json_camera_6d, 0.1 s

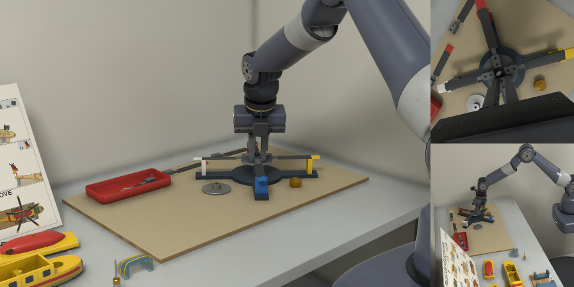R 96 25 1420, 0 83 56, 100 -1 2, 14. Base. Camera 533, -1 -95 -31
{"arm": {"position": [0.096, 0.025, 1.420], "rotation": [-0.026, -0.559, 0.829, 1.000, -0.012, 0.023], "gripper": 0.014}, "base": [0.000, 0.000, 0.000]}

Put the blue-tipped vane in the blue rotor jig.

{"arm": {"position": [0.096, 0.025, 1.420], "rotation": [-0.026, -0.558, 0.829, 1.000, -0.012, 0.023], "gripper": 0.024}, "base": [0.000, 0.000, 0.000]}
